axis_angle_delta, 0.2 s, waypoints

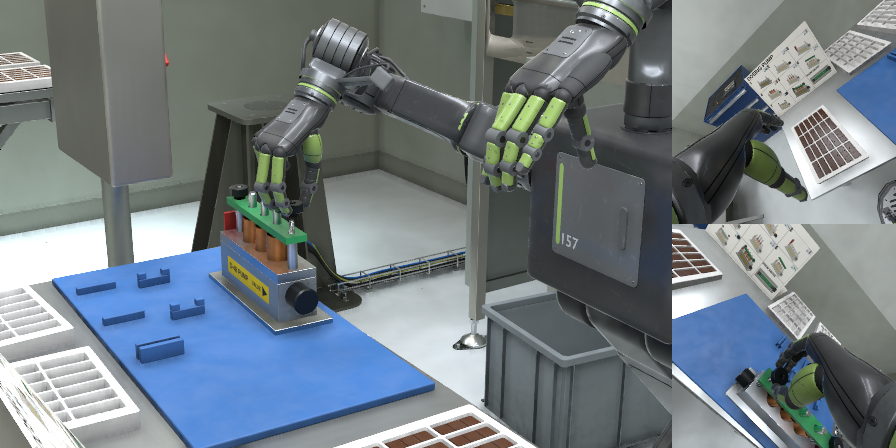R 413 -254 188, 1 -1 -100, 97 24 0, 23, tips 15 25 124, 24 64 125, 6 64 125, -10 43 56, -22 41 51. L 371 209 343, 0 0 -100, -100 0 0, 96, tips 15 12 123, 21 -106 124, 4 -106 125, -13 -107 122, -28 -104 102. Base. Camera 1031 991 625, -46 -83 -32, -87 49 -1

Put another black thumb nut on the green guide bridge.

right position: 0.3 0.0 -0.5; rotation: -0.94 0.34 0.00 1.1; gripper: 0.9; thumb: 0.1 1.0 -0.2; index: -0.1 -0.4 -0.1; middle: 0.0 -0.4 -0.1; ring: 0.0 0.0 0.0; little: 0.0 0.0 0.0
